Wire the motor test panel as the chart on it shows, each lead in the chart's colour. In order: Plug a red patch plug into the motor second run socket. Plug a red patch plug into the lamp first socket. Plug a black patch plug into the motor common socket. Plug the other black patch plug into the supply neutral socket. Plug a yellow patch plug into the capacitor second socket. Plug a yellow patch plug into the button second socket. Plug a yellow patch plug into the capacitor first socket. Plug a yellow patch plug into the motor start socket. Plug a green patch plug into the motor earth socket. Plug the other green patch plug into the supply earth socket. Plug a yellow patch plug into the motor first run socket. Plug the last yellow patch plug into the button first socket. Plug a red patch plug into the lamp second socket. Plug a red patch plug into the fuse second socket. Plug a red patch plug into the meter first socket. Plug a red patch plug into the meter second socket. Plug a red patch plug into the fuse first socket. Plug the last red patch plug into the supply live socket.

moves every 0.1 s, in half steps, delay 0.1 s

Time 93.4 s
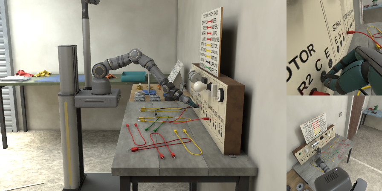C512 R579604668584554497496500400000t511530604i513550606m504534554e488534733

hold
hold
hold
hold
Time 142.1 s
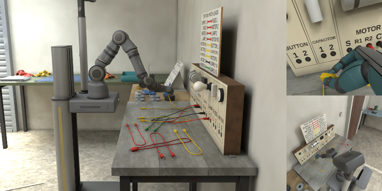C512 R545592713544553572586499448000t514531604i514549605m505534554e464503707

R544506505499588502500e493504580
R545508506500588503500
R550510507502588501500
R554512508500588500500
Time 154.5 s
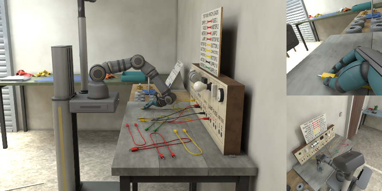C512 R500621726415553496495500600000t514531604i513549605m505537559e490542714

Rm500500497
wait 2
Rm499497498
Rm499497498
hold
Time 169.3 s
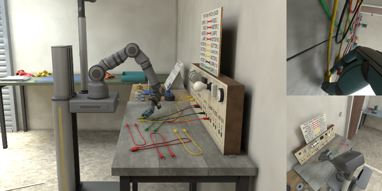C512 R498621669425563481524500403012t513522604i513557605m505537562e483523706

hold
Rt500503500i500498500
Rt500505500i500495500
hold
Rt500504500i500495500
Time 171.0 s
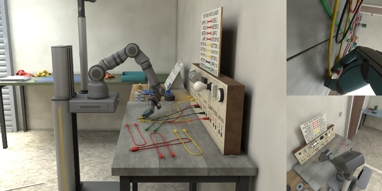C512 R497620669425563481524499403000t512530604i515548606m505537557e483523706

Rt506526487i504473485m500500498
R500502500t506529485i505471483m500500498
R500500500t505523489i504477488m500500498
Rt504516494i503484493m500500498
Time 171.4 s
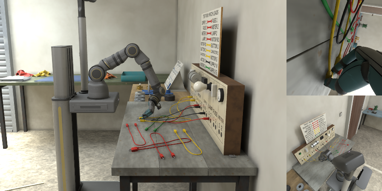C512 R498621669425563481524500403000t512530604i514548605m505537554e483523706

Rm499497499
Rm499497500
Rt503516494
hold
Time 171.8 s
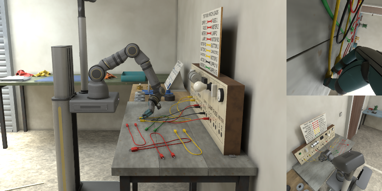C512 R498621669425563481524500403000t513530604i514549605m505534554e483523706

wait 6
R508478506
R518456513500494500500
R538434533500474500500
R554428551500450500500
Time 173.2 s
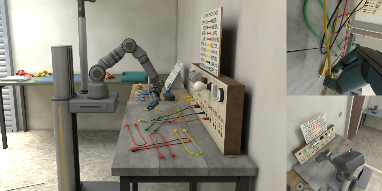C512 R509608678436563457556500417000t513530604i514549605m504534554e475513712

R557470560500410500500
R554474558500410500500
R549476554500410500500
R549478552500410500500
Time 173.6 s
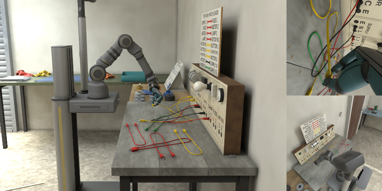C512 R518603686462563432587500451000t513530604i514549605m504534554e468507715

R547480550500410500500
R547482548500410500500
R546482545501410498500
R546484545503410500500
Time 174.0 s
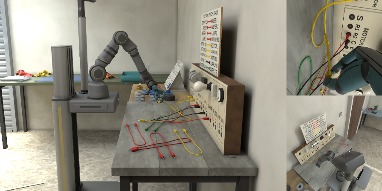C512 R527600693496563422600500495000t513530604i514549605m504534554e461502715

R545484544502410501500
R545484544502410501500
R546484542500408500500
R549486542500408500500
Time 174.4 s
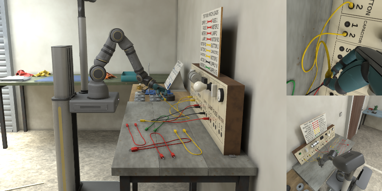C512 R535598700531563429592500540000t513530604i514549605m504534554e456499711

R552486541500408500500
R554488541500410500500
R557490540500410500500
R562492541500410500500
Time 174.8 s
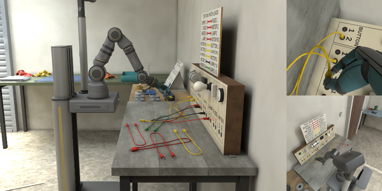C512 R542596707557563447568499573000t513530604i514549605m504534554e456499706

R570496543500408500500
R579500542500408500500
R593512542500412500500
R603524540502420501500
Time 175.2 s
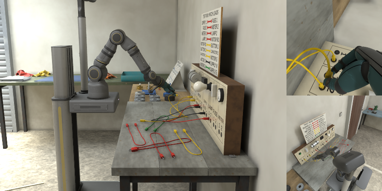C512 R554595715576563482523500597000t513530604i514549605m504534554e465505694

R600538533500442503500
R588546523499464502500
R564544515
R544534508
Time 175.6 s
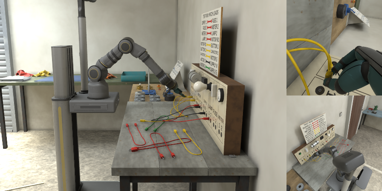C512 R569600721577564505493499600000t513530604i514549605m504534554e478519692

R525520504
R513510500500500500500
hold
hold
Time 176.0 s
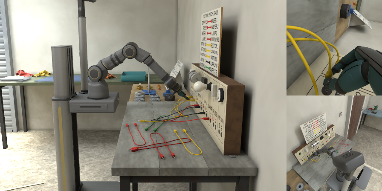C512 R573603722577563507492500600000t513530604i514549605m504534554e480522692

hold
hold
R503498500501504496500
R506498502500508493500
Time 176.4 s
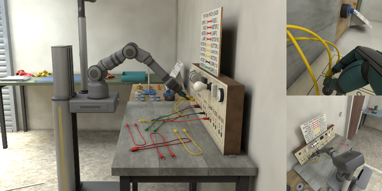C512 R573604722577563506492500600000t513530604i514549605m504534554e481522692

R507498500500510493500
R508500499
R510500500
R511500498
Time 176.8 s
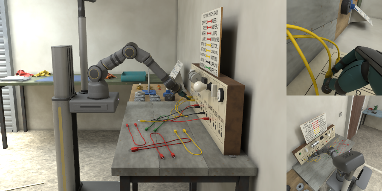C512 R574603722579561503496500600000t513530604i514549605m504534554e480522691

R513500500
R516498499
R518500499
R521500498
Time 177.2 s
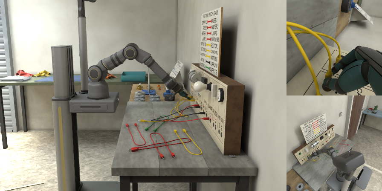C512 R577603722579561503496500600000t514530604i514548605m504534554e481524692

R524500495
R525500494
R523500492
R526500492
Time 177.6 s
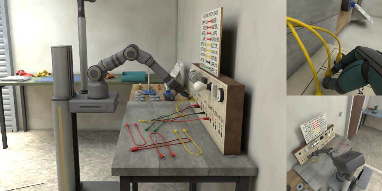C512 R579603722579561503496500600000t516530604i514548605m504534554e483525693

hold
hold
hold
hold
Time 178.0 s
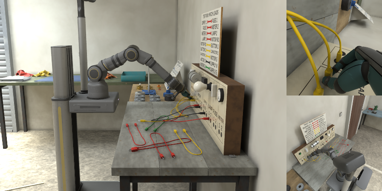C512 R580603722579561504496500600000t517531604i514549605m504534554e483526693

hold
R515502494
R516502495
R518502493
R518502493
hold
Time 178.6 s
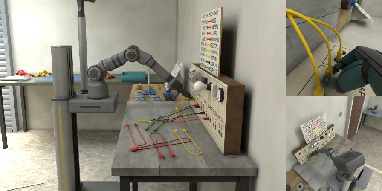C512 R581603722579561504496500600000t517531604i514550605m504534554e484527693

hold
hold
R504502498
R499500502
R497500500
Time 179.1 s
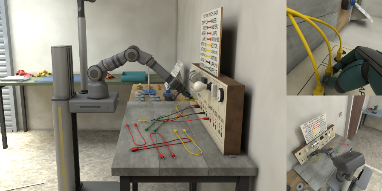C512 R581603722579561503496500600000t517531604i514550605m504534554e484527693

R499500502
hold
hold
hold
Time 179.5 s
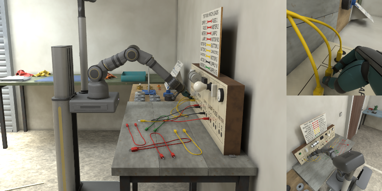C512 R581603722579561503496500600000t516531604i513550605m504534554e483526693

Rt499508497i501491497
Rt500501500i500500501
Rt500499500i500501500
Rt500499500i500501500
Rt500498500i500502499
Rt500498500i500503500
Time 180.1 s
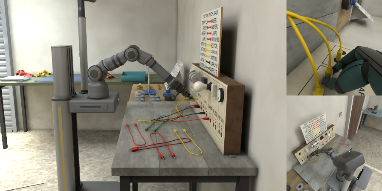C512 R581603722579561503496500600001t516529604i513552606m504534554e483526693

Rt499490500i500508500m500501503
Rt498486500i500513500m501500504
Rt497486500i499512499m501501506
Rt497488500m500502506
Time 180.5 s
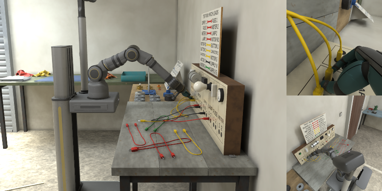C512 R581603722579561503496500600016t515520604i513562606m505534557e483526693

Rt498490500i500504500m500502504
Rt499491500
Rt499491500m500501501
Rt500491500
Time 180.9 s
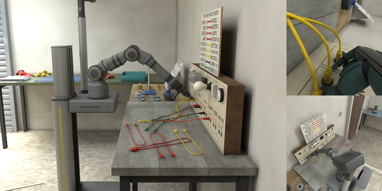C512 R580603723579561503496500600026t512514604i513568605m505536562e483526693

Rt500490500
hold
R489494492t501490500
R472484491t501490500
R442470491
R409458492t502491500
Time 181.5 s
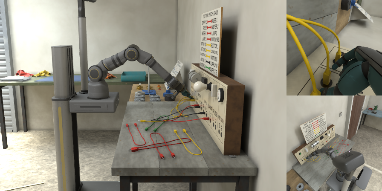C512 R579602723579561503496500600028t511511604i513568605m505537562e481523693

R380450493
R362452497t501500500
R357458498498500509500t500506500
R364464498498500526500t500507500
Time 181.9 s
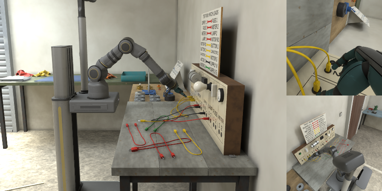C512 R562595721579561503497500600035t513505604i513568605m505537562e469509692

R381470498498500546500
R404476498499502564500
R422482497500502577500
R435486496498504583500
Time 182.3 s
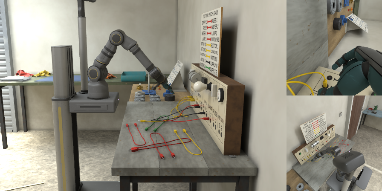C512 R546592722568573503496500600029t513510604i513568605m505537562e460502696

R444490495497504588500
R449492494496504589500
R453494492496504589500
R455496494497504588500
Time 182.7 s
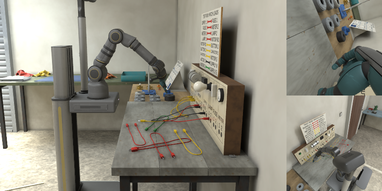C512 R535590722527596502498499600029t513510604i513568605m505537562e461502700

R456498495497504588500
R456498495498504586500
R456500495498504586500
R454502495501504586500
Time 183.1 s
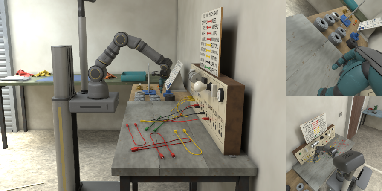C512 R527590721483599500500500600029t513510604i513568605m505537562e470508701

R451504496501504586500
R448508496501504586500
R444510495501502586500e553568490
R436514495502502584500
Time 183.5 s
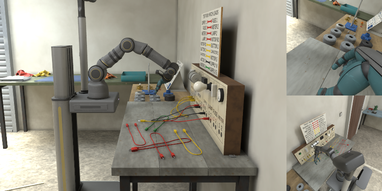C512 R518590721443582501502500600029t513510604i513568605m505537562e479518701

R435520494503502572500
R435528494503502552500
R448528496502502531500
R465520496
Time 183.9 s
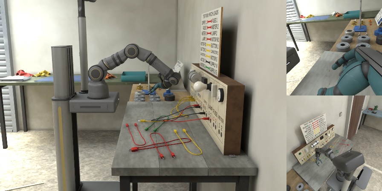C512 R508593720418557503503500600029t513510604i513568605m505537562e483524699

hold
hold
hold
hold
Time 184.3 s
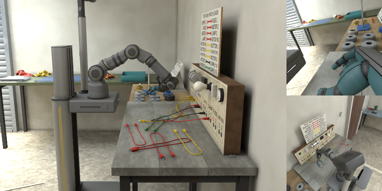C512 R504595720415553503504500600029t513510604i513568605m505537562e483524699

R500500500 B500499500
B500493500
B500482500
B500467500
B501454499
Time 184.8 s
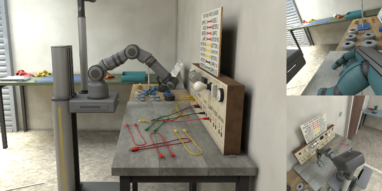C512 R504595718416553503504500600029t513510604i513568605m505537562e483524696

B501444499
B501437499
B500433500
B501431499
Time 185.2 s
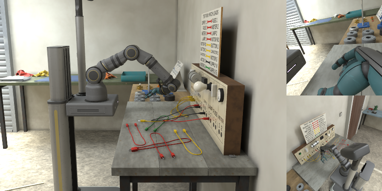C512 R504595693416553503504500600029t513510604i513568605m505537562e483524669

B501432499
B501437499
B500445500
B500455499
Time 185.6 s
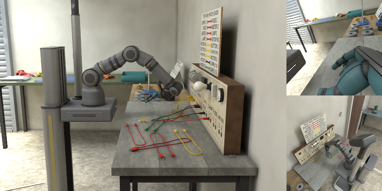C512 R504595666416553504504500600029t513510604i513568605m505537562e483524643

B500467499
B500481500
hold
hold
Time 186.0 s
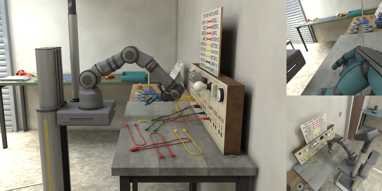C512 R504595654416553504505500600029t513510604i513568605m505537562e483524634

hold
hold
hold
R504480498500502500500
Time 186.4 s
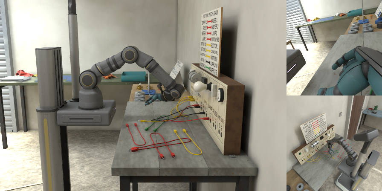C512 R504595654416553504504500600029t513510604i513568605m505537562e483524634

R511470496500506500500
R525498486500514500500
R538544479500522500500
R537592478502528501500
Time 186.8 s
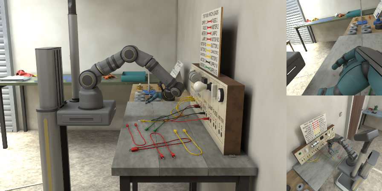C512 R506593654416554507508500600029t513510604i513568605m505537562e483525633

R526616482500530500500
R506612489500524500500
R491594496
R487562500500508500500
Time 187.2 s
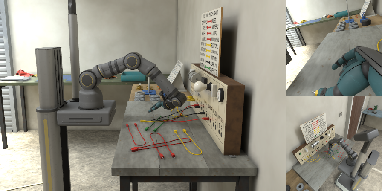C512 R510608652417553518522500598029t513510604i513568605m505537562e487535630

hold
hold
hold
hold
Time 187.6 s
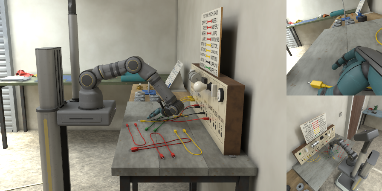C512 R508614652418553521524500597029t513510604i513568605m505537562e488537629

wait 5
R486502502t500505500i500495500
R472506507500498500500t500511500i500490500
R459516512t500507499i500492499e494484498
R453526512500496500500t499500500i500499500
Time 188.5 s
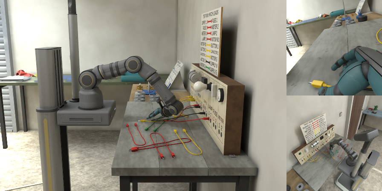C512 R506615652418553520524500597019t513517604i513561605m505537562e488536630

R460534510t500502500i500497500
R470536507
R482530504
Rt501509499i501491498
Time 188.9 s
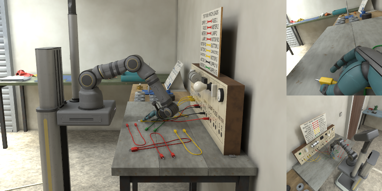C512 R500619654417553519522500597016t513519604i513558605m505537562e488536629

Rt502520494i503480493m500500497
Rt499500500i500499500m500500501
Ri498509502m500500501
Rt499492502i498511502
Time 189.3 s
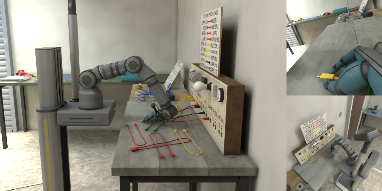C512 R500621654417553519522500597005t514526603i514551604m505537562e488537630

Rt499493502i499505501
Rt499500501i500499501
Rt499506500i500497500
Ri500495500
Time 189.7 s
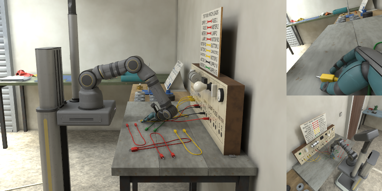C512 R500621654417553519522500597011t514523605i513556606m505537562e488537630

Rt499506500i500494500
Rt499505500
Rt499505500i500494500
Rt498506500i500493500
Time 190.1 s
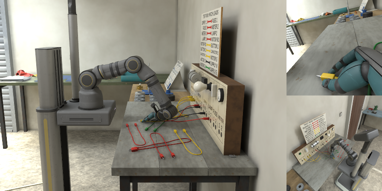C512 R500621654417553519522500598003t514528605i513552606m505537562e488537630

Rt499502499i500496499
Rt500513495i502486494m500500499
Rt502525488i505475487m500500497
Rt503533482i506470482
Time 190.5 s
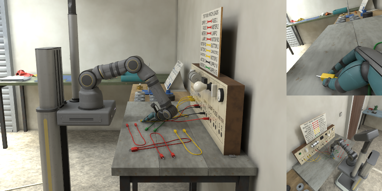C512 R500621654417553519522500598001t514529605i513549606m505537562e488537630

Rt503532483m500500497
Rm500500497
Rt502528486i505473485
Rt503529485i506471484m500500497
Rt503530483i506470482
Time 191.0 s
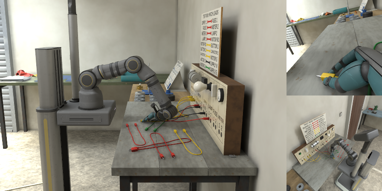C512 R500621654417553519522500597000t514531604i514549605m505537557e488537630

Rm500500498
Rm499497498
Rt503530484
hold
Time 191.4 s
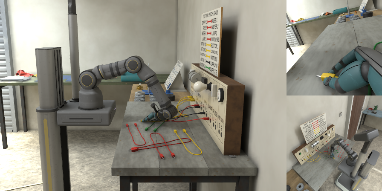C512 R500621654417553519522500598000t514531604i513549605m505536555e488537630

hold
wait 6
R504480501500504500500
R512460504500512500500
R524442508500532500500
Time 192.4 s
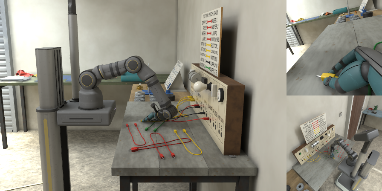C512 R500620654418553520523500597000t514531604i513549605m504534554e487535629

R534440511500554500500
R542446511500572500500
R546456512500584500500
R546466512500588500500
